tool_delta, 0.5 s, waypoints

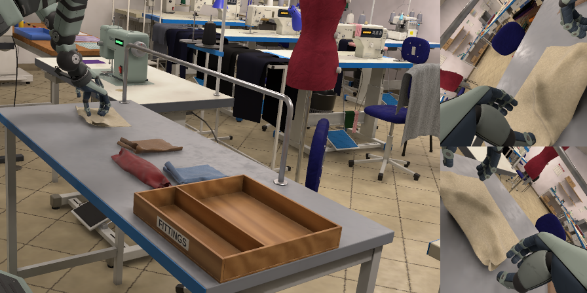R -364 482 1794, 0 100 0, 80 0 60, 25, tips 12 21 105, 18 58 106, 3 58 105, -11 58 102. L -426 468 1978, -1 100 -1, -96 -2 -27, 51, tips 13 -9 105, 18 -71 105, 3 -72 105, -10 -73 102. Base. Camera 1354, 3 30 95, 100 -9 0

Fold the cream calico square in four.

R510523494500500474502t500498500i500502500m500501500r500502500 L508503499500500521499t500500500i500502500m500501500r500501500 B500500500
